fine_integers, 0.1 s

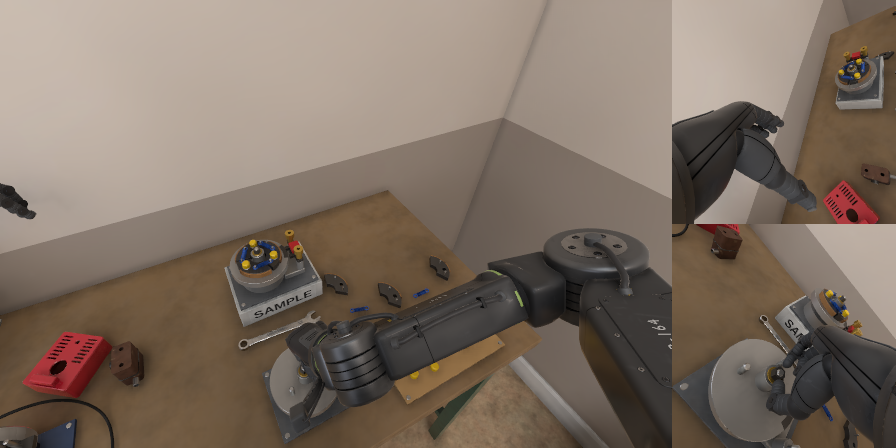R 354 40 84, 0 0 -100, 79 61 0, 10, tips 15 23 91, 15 55 92, 5 37 61, -8 34 53, -19 33 47. L 422 426 332, 0 0 -100, -95 32 0, 81, tips 13 10 103, 18 -89 104, 3 -90 105, -11 -90 102, -24 -88 86. Base. Camera 136 -1 609, 73 -2 -68, -3 -100 0
35351,4041,8439,-13901,-28150,-31,981,1463,2348,9085,1478,5501,9174,541,3677,6071,-844,3368,5250,-1861,3331,4704,42166,42615,33175,18363,-25461,43,8060,1265,1035,10330,1774,-8904,10425,333,-8954,10525,-1054,-9010,10210,-2366,-8787,8574,0,0,0

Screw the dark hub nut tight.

35345,4050,8443,-13902,-28148,-34,991,1476,2315,9055,1410,5544,9101,541,3649,6198,-844,3390,5544,-1812,3314,4957,42169,42616,33173,18366,-25463,33,8060,1263,1034,10330,1774,-8904,10425,333,-8954,10525,-1054,-9011,10210,-2366,-8788,8574,11,-6,-2
